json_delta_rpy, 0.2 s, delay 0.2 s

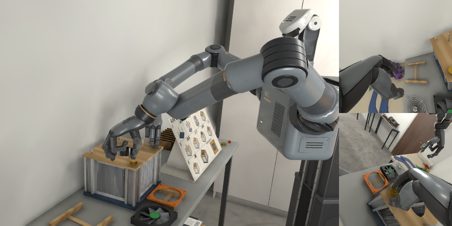R 517 -196 198, 1 -1 -100, 13 99 -1, 25, tips 17 26 124, 26 69 125, 6 66 124, -14 43 56. L 639 119 284, 1 0 -100, -100 2 -1, 44, tips 17 -16 124, 26 -77 125, 6 -77 124, -13 -40 67. Base. Camera 618 1022 697, -12 -95 -29, -99 11 6

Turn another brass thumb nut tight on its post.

{"right": {"position": {"x": 0.3, "y": 1.1, "z": 0.8}, "rotation": {"roll": 0.2, "pitch": -0.2, "yaw": 23.2}, "grip": 0.36, "thumb": {"thumb_x": 0.0, "thumb_y": -1.9, "thumb_z": 0.0}, "index": {"index_x": 0.0, "index_y": 1.0, "index_z": -0.2}, "middle": {"middle_x": 0.0, "middle_y": 2.2, "middle_z": -0.1}, "ring": {"ring_x": -0.1, "ring_y": -3.0, "ring_z": 6.1}}}
